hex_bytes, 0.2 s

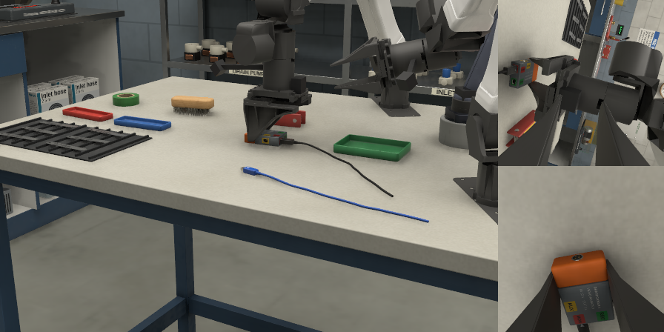R 11 349 1272, -1 100 0, 40 0 92, 44. L 153 224 1181, -95 23 23, -22 -97 7, 36. Camera 365, 0 31 95, 100 1 0

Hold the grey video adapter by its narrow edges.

7F880A7687E47EC81B7967997B58387E6777847851
